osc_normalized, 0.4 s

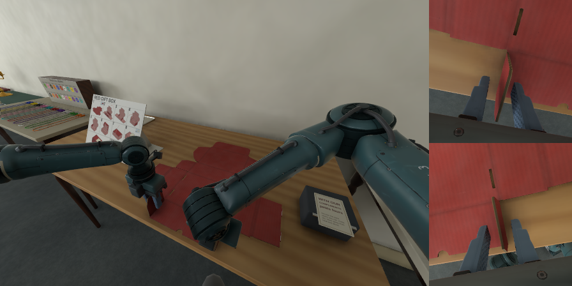R 325 -13 835, 34 -12 -93, -40 -92 -3, 30. L 425 201 822, 0 -1 -100, -41 -91 1, 30. Base. Camera 119 0 1244, 85 -1 -53, -1 -100 0

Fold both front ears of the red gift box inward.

[0.011, -0.012, -0.060, -0.033, -0.014, -0.012, 0.75, 0.001, 0.000, -0.002, 0.000, 0.000, 0.000, 0.74, 0.000, 0.000, 0.000]
